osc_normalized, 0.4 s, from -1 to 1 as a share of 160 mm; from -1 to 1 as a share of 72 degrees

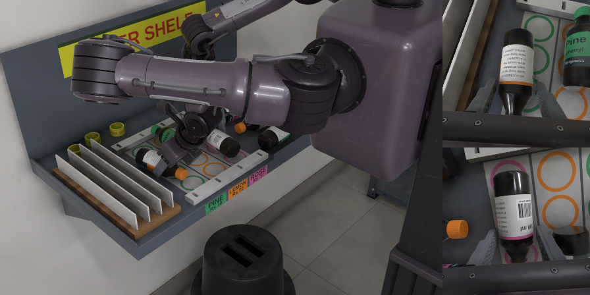R 501 9 35, -21 1 -98, 8 100 0, 58. L 482 180 33, 56 8 -82, 13 -99 0, 58. Base. Camera -314 784 743, 59 -58 -56, -71 -70 -2

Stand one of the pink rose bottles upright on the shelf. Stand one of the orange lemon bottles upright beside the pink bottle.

[-0.010, -0.001, -0.039, -0.002, 0.003, 0.000, 0.21, 0.023, 0.006, -0.032, 0.003, -0.004, 0.001, 0.21, 0.000, 0.000, 0.000]
